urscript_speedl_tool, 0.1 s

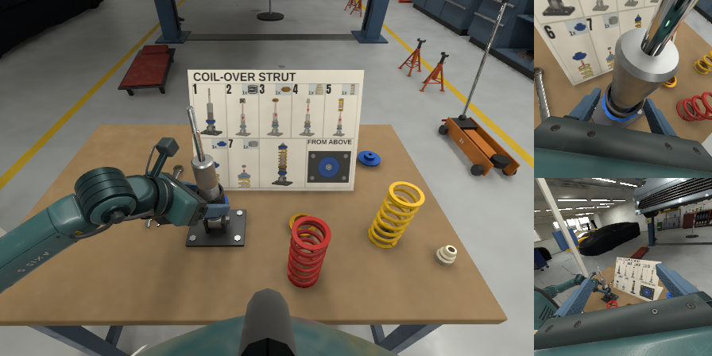R 332 42 141, -64 7 77, 77 -2 64, 110. L -119 408 348, 46 69 56, 76 1 -65, 75. Base. Head 0 45. Camera 522, 0 71 71, 100 0 0

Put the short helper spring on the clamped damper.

speedl(in_tool([0.000, 0.000, 0.000, 0.00, 0.00, 0.00]), a=5) # right
rq_move(0) # right
speedl(in_tool([-0.030, 0.002, -0.060, 0.00, 0.00, 0.00]), a=5) # left
rq_move(81) # left
set_base([0.000, 0.000, 0.00])
set_head([0.00, 0.00])
